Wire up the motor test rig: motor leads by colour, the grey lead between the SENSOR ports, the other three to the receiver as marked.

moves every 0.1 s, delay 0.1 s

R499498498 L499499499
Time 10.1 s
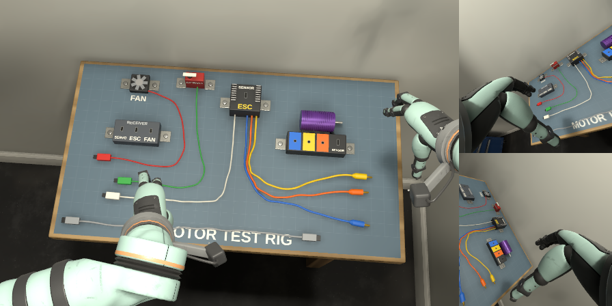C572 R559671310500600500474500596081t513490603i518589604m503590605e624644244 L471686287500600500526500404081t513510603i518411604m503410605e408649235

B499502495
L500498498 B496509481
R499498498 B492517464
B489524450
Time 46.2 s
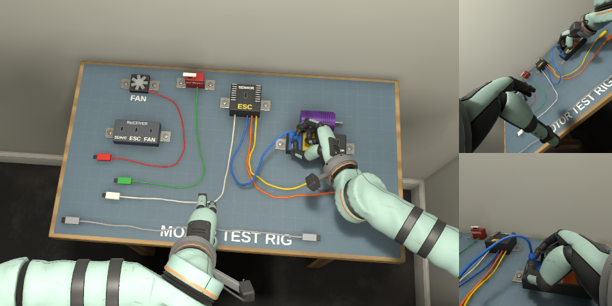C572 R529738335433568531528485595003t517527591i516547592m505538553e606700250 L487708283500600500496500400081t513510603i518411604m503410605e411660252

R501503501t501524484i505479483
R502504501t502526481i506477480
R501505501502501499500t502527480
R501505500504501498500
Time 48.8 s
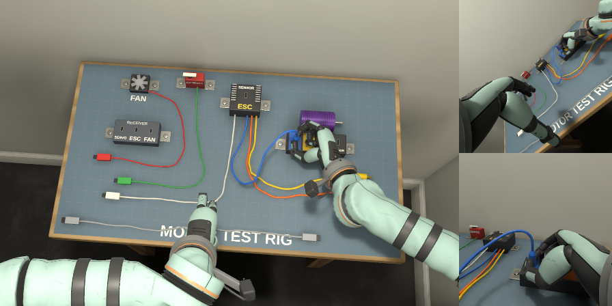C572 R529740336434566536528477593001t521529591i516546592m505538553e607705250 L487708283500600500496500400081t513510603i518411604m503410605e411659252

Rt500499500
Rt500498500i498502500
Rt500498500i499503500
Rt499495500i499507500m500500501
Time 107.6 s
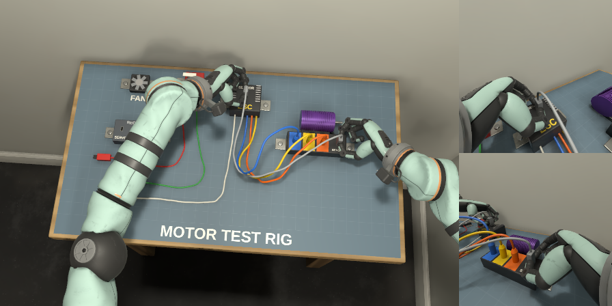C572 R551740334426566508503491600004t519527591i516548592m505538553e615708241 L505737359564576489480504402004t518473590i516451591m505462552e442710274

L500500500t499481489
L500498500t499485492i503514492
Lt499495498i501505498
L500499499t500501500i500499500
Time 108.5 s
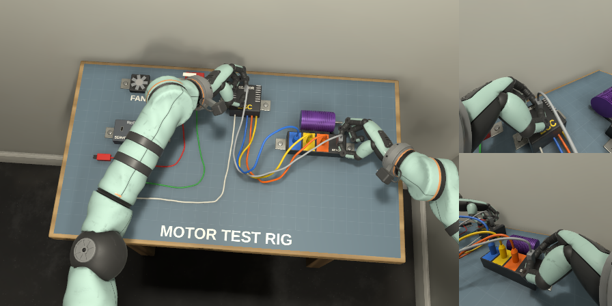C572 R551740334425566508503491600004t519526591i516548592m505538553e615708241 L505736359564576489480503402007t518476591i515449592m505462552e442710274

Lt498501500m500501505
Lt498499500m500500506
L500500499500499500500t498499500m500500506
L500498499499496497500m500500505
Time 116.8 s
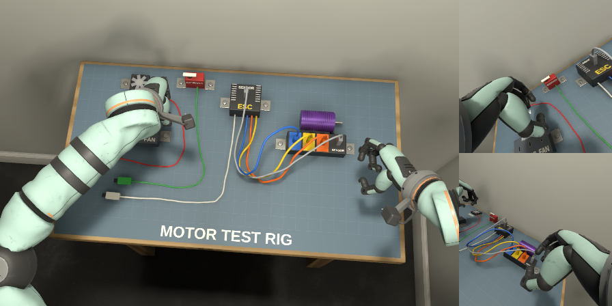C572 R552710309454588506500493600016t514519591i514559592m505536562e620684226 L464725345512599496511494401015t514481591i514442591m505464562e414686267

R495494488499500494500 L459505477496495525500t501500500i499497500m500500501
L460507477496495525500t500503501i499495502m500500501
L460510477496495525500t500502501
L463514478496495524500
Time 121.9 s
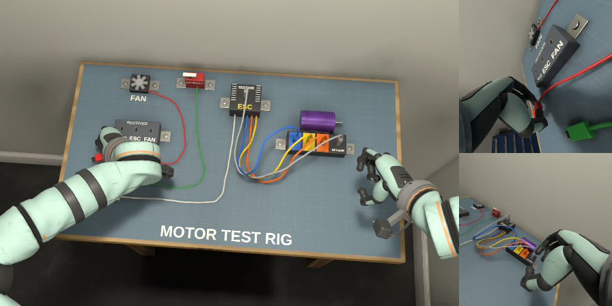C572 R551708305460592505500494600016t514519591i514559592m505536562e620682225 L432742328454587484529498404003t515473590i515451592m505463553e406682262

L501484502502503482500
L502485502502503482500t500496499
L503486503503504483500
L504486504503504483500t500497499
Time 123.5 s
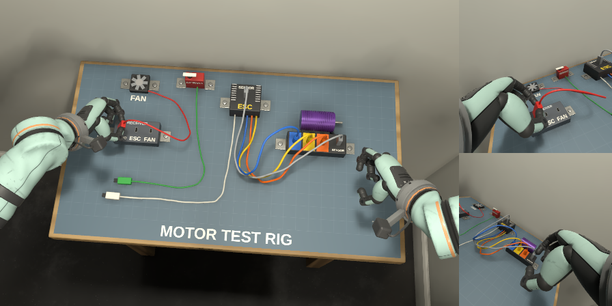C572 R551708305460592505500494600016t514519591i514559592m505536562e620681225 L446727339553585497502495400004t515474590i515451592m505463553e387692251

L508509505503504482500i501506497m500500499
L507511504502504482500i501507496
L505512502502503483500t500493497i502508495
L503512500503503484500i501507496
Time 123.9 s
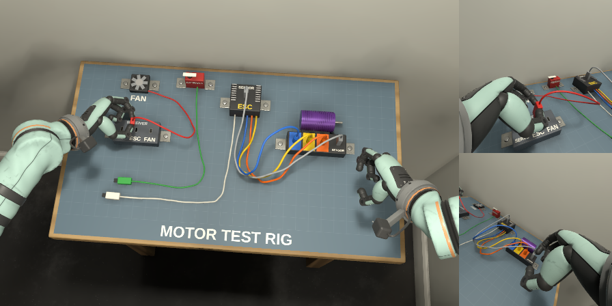C572 R551708305460592505500494600016t514519591i514559592m505536562e620681225 L450731341573568496496498400004t515474590i515451592m505463553e386703252

L501507499502502489500t500497499i501505498
hold
Li501504497m500500501
Li501504497
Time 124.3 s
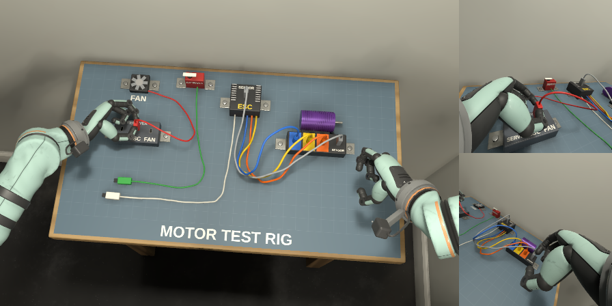C572 R551708305461592505500494600016t514519591i514559592m505536562e620681225 L451734342583555495493501400004t515474590i515451592m505463552e385711252

hold
hold
hold
L501497499
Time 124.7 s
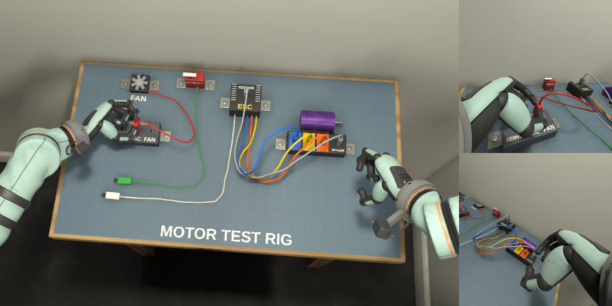C572 R551708305460592505500494600016t514519591i514559592m505536562e620681225 L451734342583556495493501400004t515474590i515451591m505463553e385711252

hold
hold
hold
L505499498499497499500
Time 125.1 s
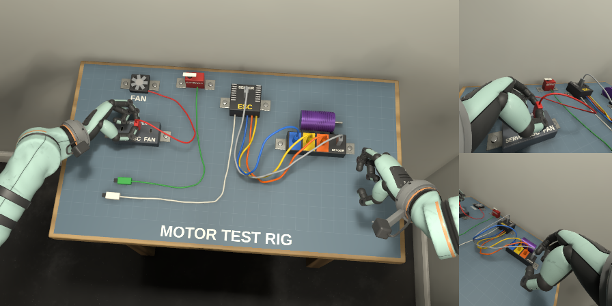C572 R551708305460592505500494600016t514519591i514559592m505536562e620681225 L451734342583556495493501400004t515474590i515451591m505463553e385711252

L510499498498495498500
L512499498498494498500
L511500498498494499500
L507500498498497499500
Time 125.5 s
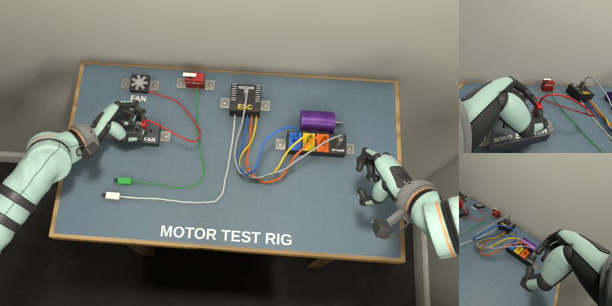C572 R551708305461592505500494600016t514519591i514559592m505536562e620681225 L455734342585553500500499400004t515474590i515451591m505463553e385709252

L503501498
L500502498500500500500
L500502499
L500502499
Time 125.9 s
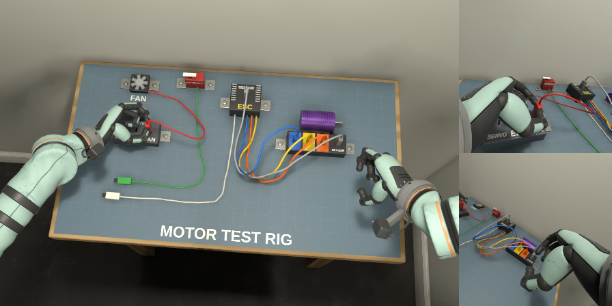C572 R551708305460592505500494600016t514519591i514559592m505536562e620681225 L456736341585553500502497400004t515474590i515451591m505463553e385708252

L500502498
L500501498
L500501499
L500502499
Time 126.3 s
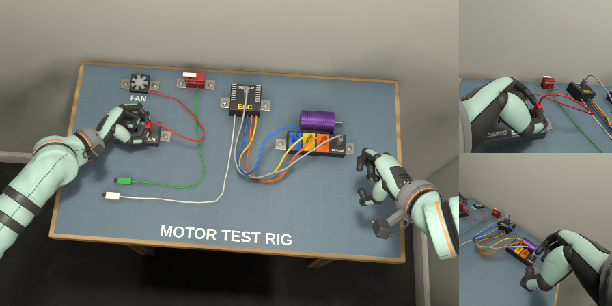C572 R551708305460592505500494600016t514519591i514559592m505536562e620681225 L457737341585553500502497400004t515474590i516451591m505463553e385709252

L500502499t500495499i501505498
Lt500494498i501506497
Li501507497
Lt500493497i501508496
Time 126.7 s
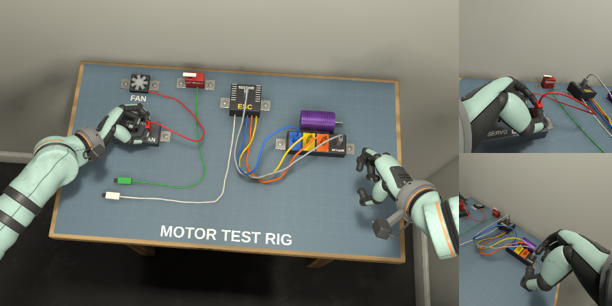C572 R551708305460592505500494600016t514519591i514559592m505536562e620681225 L456737341585553500502497400004t516474590i516451591m505463553e385710252

Lt500492497i501509496
Lt500489495i502511494
Lt501481489i504518487
L500501498t503475483i506523481
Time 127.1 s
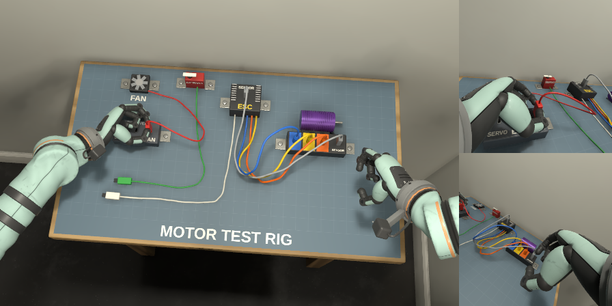C572 R551708305460592505500494600016t514519591i514559592m505536562e620681225 L456737342585553500502498400004t516474590i515451591m505463553e385710252

L500502498501501500500t503474483
L500502498502502500500t503474482i506524480
L500504499503503500500
L501505499503503500500
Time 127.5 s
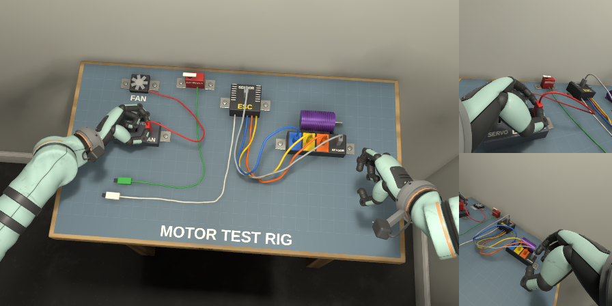C572 R551708305460592505500494600016t514519591i514559592m505536562e620681225 L456738341585553500500500400004t516473591i515451591m505463553e385711252

L501506498502503500500
L501507498502503500500
L501507498502502500500
L500505498502501500500
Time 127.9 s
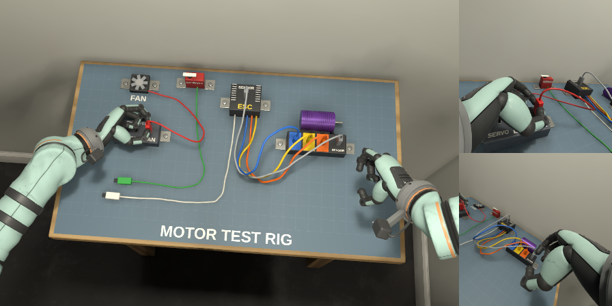C572 R551708305460592505500494600016t514519591i514559592m505536562e620681225 L456739341585553499496504400003t518473590i515451591m505463553e386715252

L500504498
L500505498501500500500
L500506498
L500508498
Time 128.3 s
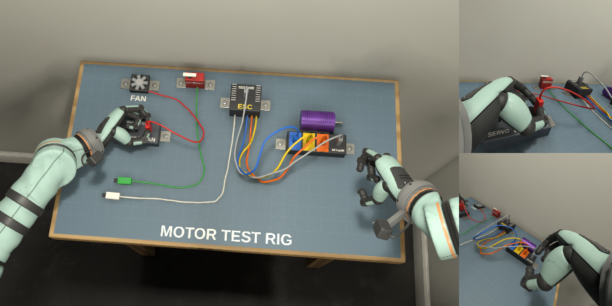C572 R551708304460592505500494600016t514519591i514559592m505536562e620681225 L456739341585552500495507400003t519472590i515451591m505463553e386716252

L500509498
L500508498
hold
hold
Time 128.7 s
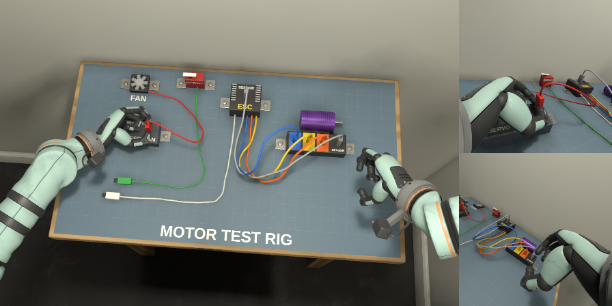C572 R551708305460592505500494600016t514519591i514559592m505536562e620681225 L456741341585552500495507400003t519472590i515451592m505463553e386717252

hold
hold
hold
hold
hold
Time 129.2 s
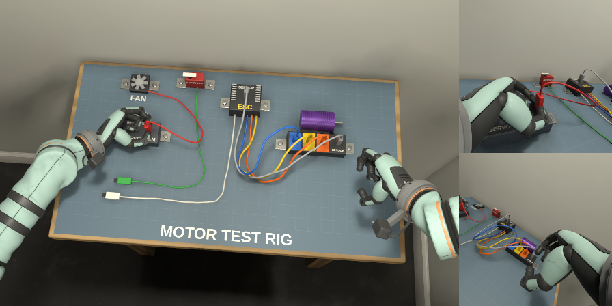C572 R551708305460592505500494600016t514519591i514559592m505536562e620681225 L456741341585552499495506400003t519472590i515451592m505463553e386717252

hold
hold
hold
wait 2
L501502497
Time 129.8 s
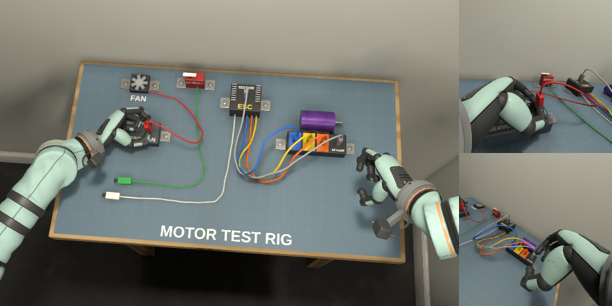C572 R551708305460592505500494600016t514519591i514559592m505536562e620681225 L456741341585552499495506400003t519472590i515451592m505463553e386717252

L501502496
L501503496
L501504496e502500502
L500504497
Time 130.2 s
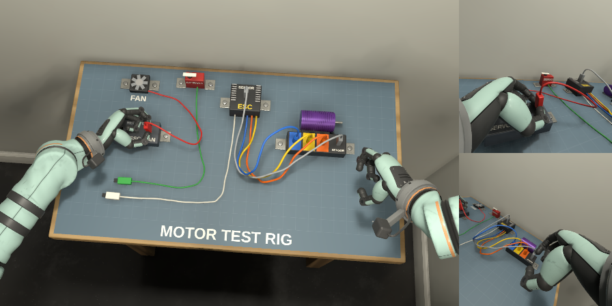C572 R551708305460592505500494600016t514519591i514559592m505536562e620681225 L456742341585552499495506400002t518472590i515450592m505463553e385717251

L501504497
hold
hold
L501502498
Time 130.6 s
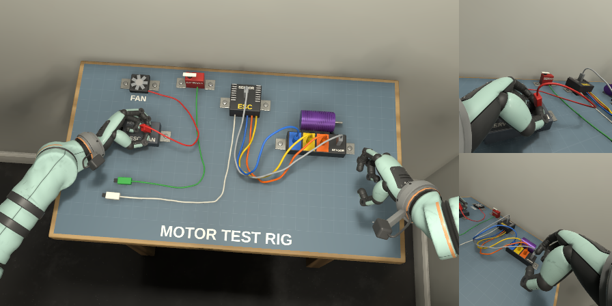C572 R551708305460592505500494600016t514519591i514559592m505536562e620681225 L456742341585552500496507400001t518471590i515451591m505463553e385717251

L501500498
L501499497
L501497497t500481488i504519487
Lt500493497i502508497
Lt500501500i500500501
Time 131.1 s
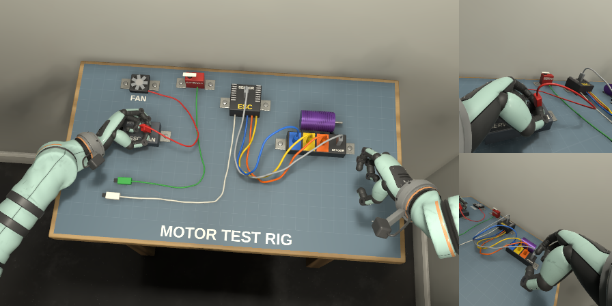C572 R551708305461592505500494600016t514519591i514559592m505536562e620681225 L456742341585553499495506400002t518471590i515451591m505463553e385716251

Lt500501500i499499500
Lt500502499i499499499
Lt500502500i499499499
Lt500505500i500496499m500500501
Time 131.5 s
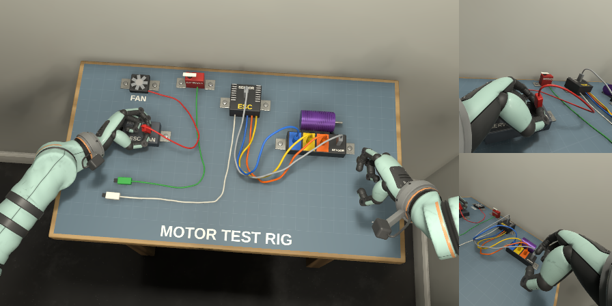C572 R551708305461592505500494600016t514519591i514559592m505536562e620681225 L456742340585553499495506400005t518473590i515449591m505463553e385716251

Lt498505501i499495500m500501505
L500498499t497503500m500501506
Lm500501506
L500498499500500501500t498499500m500500505
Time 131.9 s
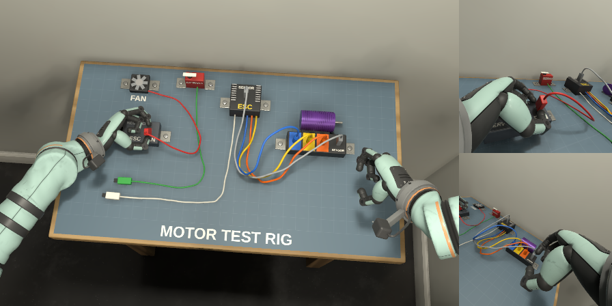C572 R551708305460592505500494600016t514519591i514559592m505536562e620681225 L456742340585553499495506400011t516478590i514445591m505464557e385716251

L501494500499501506500
L502491500498501510500
L502489500498501512500
L502489500498501512500
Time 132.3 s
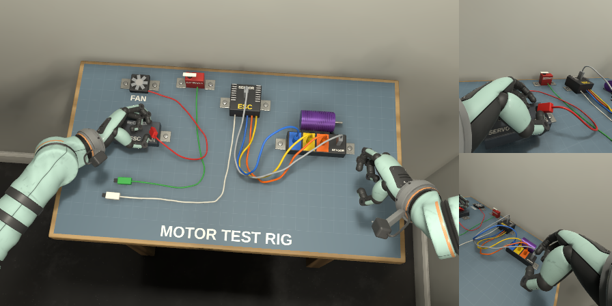C572 R551708305461592505500494600016t514519591i514559592m505536562e620681225 L456740341581559498494504400011t515477590i514444591m505464562e386711252

L501493499499501508500
hold
L500498499
hold
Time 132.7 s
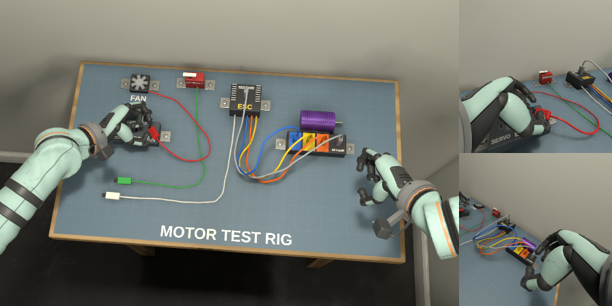C572 R551708305460592505500494600016t514519591i514559592m505536562e620681225 L457738341573568496492502400011t515477590i514444591m505464562e388705254

Lt500502500i500499500
L501495499501500501500
L501493499502501503500
L501492498506504508500
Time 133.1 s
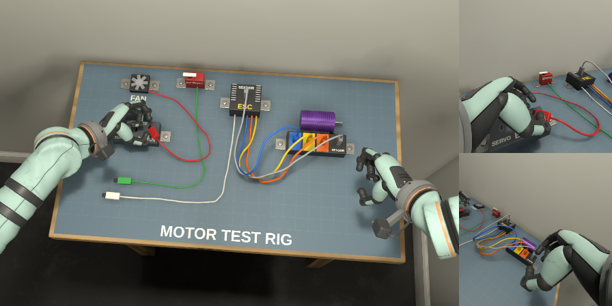C572 R551708305460592505500494600016t514519591i514559592m505536562e620681225 L457737341572569496492503400013t515479590i514443591m505464562e388705254

L501491498511507513500
L502490498515509517500
L502491497518510520500
L502491496519511521500
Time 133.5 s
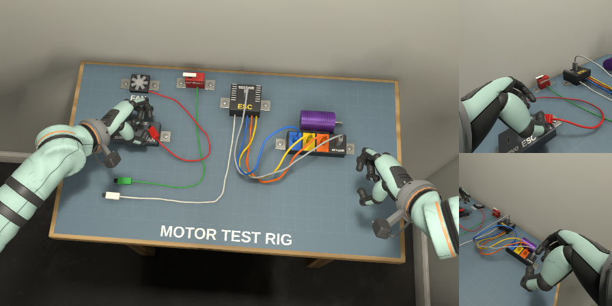C572 R551708305460592505500494600016t514519591i514559592m505536562e620681225 L457734341555583503478518404013t515479590i514443591m505464562e388702254

L503491497518511521500
L503492497518511521500e503490501
L503492496518511521500e502490500
L502492495518511521500e501495500
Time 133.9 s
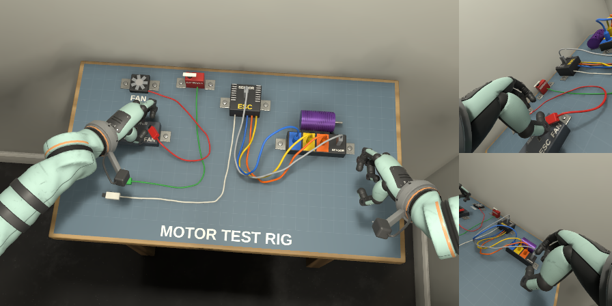C572 R551708305460592505500494600016t514519591i514559592m505536562e620681225 L457732341528593522455533417013t514479590i514443591m505464562e388697254

L502493495518511521500
L502496494516510519500
L501499494513508516500
L501502495510506511500
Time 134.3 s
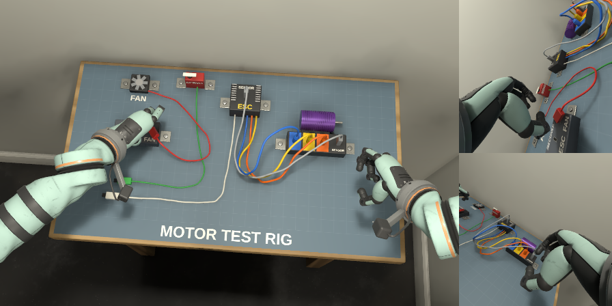C572 R551708305460592505500494600016t514519591i514559592m505536562e620681225 L457730339505590543432535435013t514479590i514443591m505464562e388695253

L501504497507504507500
hold
hold
L500499498500500500500
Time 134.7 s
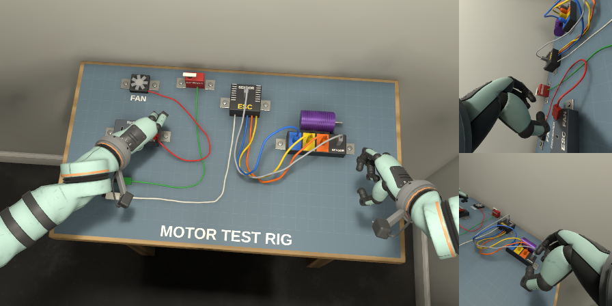C572 R551708305460592505500494600016t514519591i514559592m505536562e620681225 L457731339499586551426534442013t514479590i514443591m505464562e387696252

hold
hold
L499504500
L499509500499501500500
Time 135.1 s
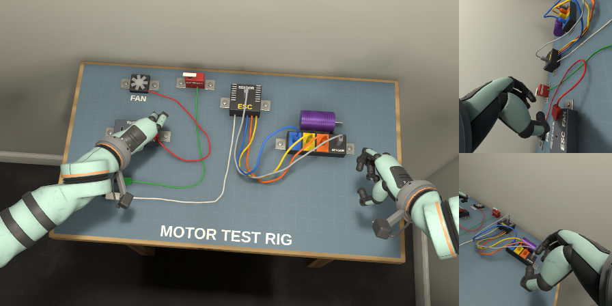C572 R551708305460592505500494600016t514519591i514559592m505536562e620681225 L457731339499586551426534442013t514479590i514443591m505464562e387696252

L500511500
L501511500499501500500
L502510499
L503509498499500501500
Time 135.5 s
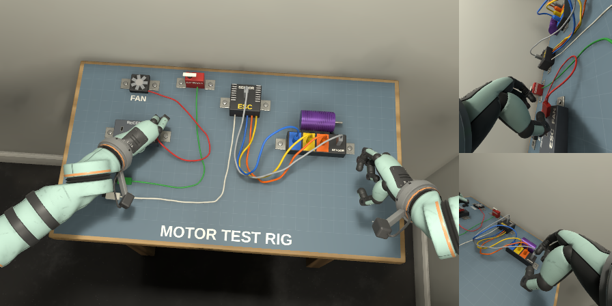C572 R551708305460592505500494600016t514519591i514559592m505536562e620681225 L457737339500587549425533442013t514479590i514443591m505464562e387699253

L503507498
L502505498
hold
hold
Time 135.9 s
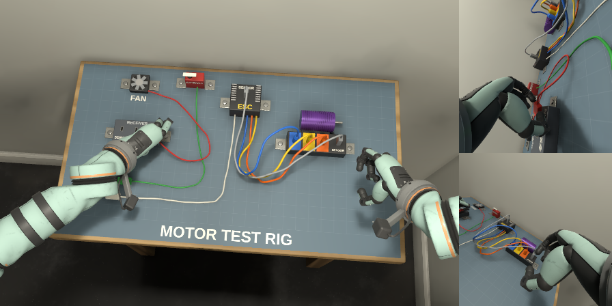C572 R551708305460592505500494600016t514519591i514559592m505536562e620681225 L458740339499587549425531442013t514479590i514443591m505464562e388700254

hold
Lt500495500i500504500
hold
Li500504500
Li500505500
hold
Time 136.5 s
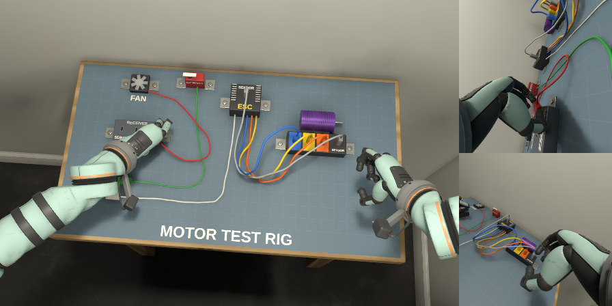C572 R551708305460592505500494600016t514519591i514559592m505536562e620681225 L458740339499587549425531442007t515475590i515446591m505464562e388701254

Lt500499500i501505500
Lt500498500i500501500
Lt500499499i500502499
Lt501496497i501505497m500500498
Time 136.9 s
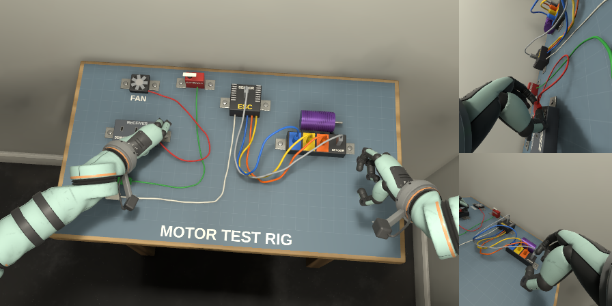C572 R551708305460592505500494600016t514519591i514559592m505536562e620681225 L458740339499587549425531442005t514474591i515450592m505464562e388701254

Lt501493496i502508495m500500497
hold
Lt501492497i502509496m500500497
Li501509496m500500497
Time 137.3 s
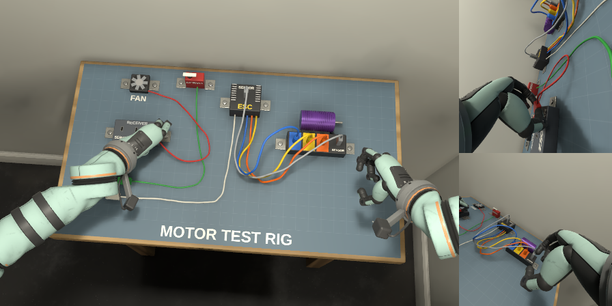C572 R551708305460592505500494600016t514519591i514559592m505536562e620681225 L458740339499587549425531442003t515473589i516450591m505463559e388701254

hold
Lm500500497
L500499499
L500498499
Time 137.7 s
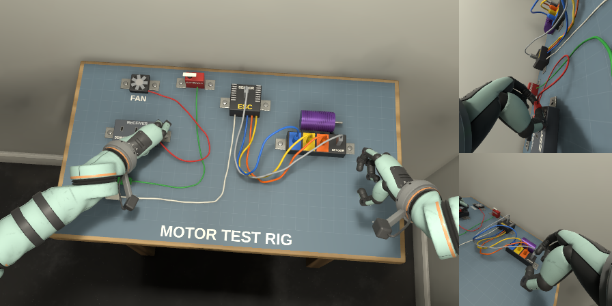C572 R551708305460592505500494600016t514519591i514559592m505536562e620681225 L458740339499587549425531442003t515473590i515451591m505463556e388701254

L499494499m500500498
L499489499498499498500
L499487499494496493500
L498487500491493489500
